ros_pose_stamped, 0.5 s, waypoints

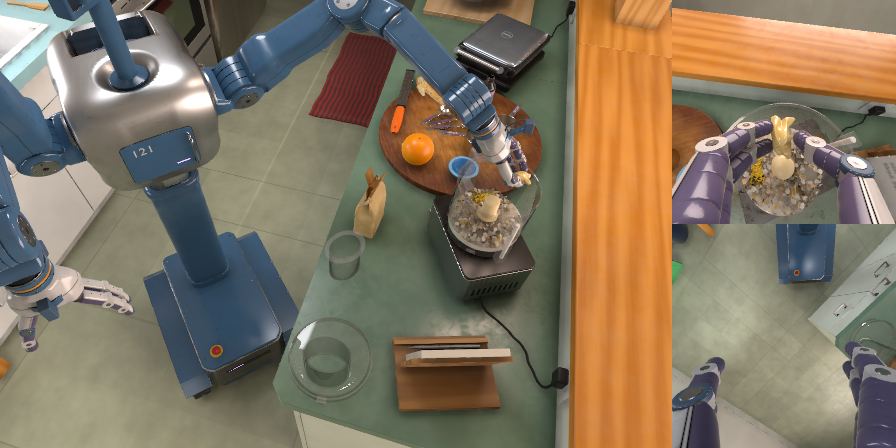R 546 -225 381, 0 0 -100, 0 100 0, 126, tips 0 -75 146, 12 74 147, -12 74 147. L 598 659 312, 41 48 -77, 76 -65 1, 20, tips 0 19 145, 12 -19 146, -12 -18 147. Camera 1022 -18 1101, -51 28 -81, 47 88 0
right_pose: {position: {x: 0.5463, y: -0.2253, z: 0.3808}, orientation: {x: 0.000, y: -1.000, z: 0.000, w: 0.001}}
right_gripper: {position: 0.1261}
right_thumb: {thumb_x: 0.0000, thumb_y: -0.0749, thumb_z: 0.1456}
right_index: {index_x: 0.0115, index_y: 0.0736, index_z: 0.1467}
right_middle: {middle_x: -0.0115, middle_y: 0.0736, middle_z: 0.1467}
left_pose: {position: {x: 0.5978, y: 0.6590, z: 0.3125}, orientation: {x: -0.854, y: -0.397, z: -0.307, w: 0.138}}
left_gripper: {position: 0.0204}
left_thumb: {thumb_x: 0.0000, thumb_y: 0.0186, thumb_z: 0.1449}
left_index: {index_x: 0.0115, index_y: -0.0194, index_z: 0.1463}
left_middle: {middle_x: -0.0115, middle_y: -0.0183, middle_z: 0.1467}

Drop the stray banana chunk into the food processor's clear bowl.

right_pose: {position: {x: 0.5471, y: -0.2249, z: 0.3806}, orientation: {x: 0.000, y: -1.000, z: 0.000, w: 0.001}}
left_pose: {position: {x: 0.6126, y: 0.6688, z: 0.2246}, orientation: {x: -0.865, y: -0.401, z: -0.274, w: 0.127}}
left_gripper: {position: 0.0053}
left_thumb: {thumb_x: 0.0000, thumb_y: 0.0116, thumb_z: 0.1429}
left_index: {index_x: 0.0115, index_y: -0.0124, index_z: 0.1443}
left_middle: {middle_x: -0.0115, middle_y: -0.0133, middle_z: 0.1447}
